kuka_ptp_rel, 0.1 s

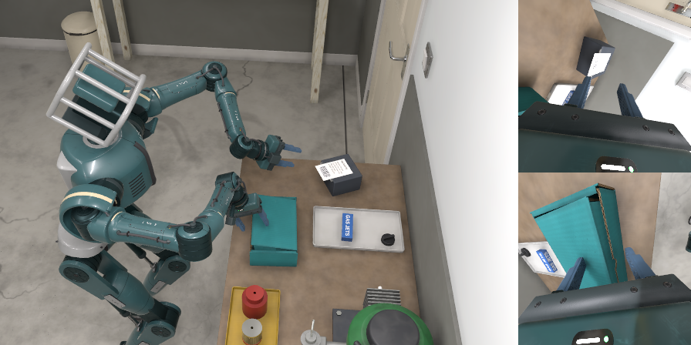R joints 100 18 -109 105 72 -71 -1, 473 -19 90, 38 2 -93, -93 -5 -38, 72. L joints 94 42 -107 111 25 -84 23, 586 223 166, 82 32 -47, 36 33 87, 49. Torso joints 351. Base. Camera 577 -1166 1547, -5 69 -73, 100 9 1

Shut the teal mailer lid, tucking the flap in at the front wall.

R: PTP_REL {A1 -1.09, A2 -0.20, A3 -0.87, A4 -0.16, A5 -1.43, A6 0.75, A7 0.68}
R: GRIP(72.0)
L: PTP_REL {A1 -0.05, A2 -1.93, A3 0.11, A4 -3.62, A5 1.39, A6 0.38, A7 -3.65}
SET_torso({t1 7.4})
